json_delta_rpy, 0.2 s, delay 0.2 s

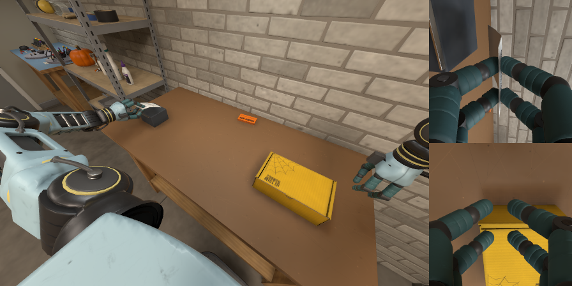R 549 -190 1015, 0 -1 -100, -100 -1 0, 13, tips 19 -15 131, 19 14 131, -19 15 131, -19 -15 131. L 399 727 1021, 98 3 -21, 21 1 98, 0, tips 19 5 130, 19 -6 130, -19 -6 130, -19 5 130. Base. Head 37 46. Camera 118 51 1416, 55 41 -72, 60 -80 0

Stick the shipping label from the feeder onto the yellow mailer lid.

{"right": {"position": {"x": 0.3, "y": 0.2, "z": -0.2}}, "left": {"position": {"x": 7.1, "y": -45.6, "z": -0.4}, "rotation": {"roll": 0.2, "pitch": 0.6, "yaw": 0.1}}}
